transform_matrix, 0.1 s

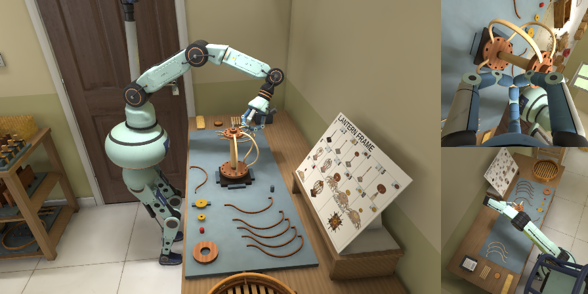R 486 -269 249, -52 -35 -77, -85 11 52, 6, tips 0 -11 130, 8 2 130, -12 6 132. Base. Camera 315 -1395 851, 4 85 -52, 100 -7 -5
matrix: 0.098 -0.846 -0.525 0.486 -0.929 0.112 -0.354 -0.269 0.358 0.522 -0.774 0.249; gripper: 0.006; thumb: 0.000 -0.011 0.130; index: 0.008 0.002 0.130; middle: -0.012 0.006 0.132
base: 0.000 0.000 0.000

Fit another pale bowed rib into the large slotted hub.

matrix: 0.098 -0.845 -0.525 0.486 -0.929 0.112 -0.354 -0.269 0.358 0.522 -0.774 0.249; gripper: 0.000; thumb: 0.000 -0.009 0.129; index: 0.002 0.004 0.127; middle: -0.003 0.000 0.125
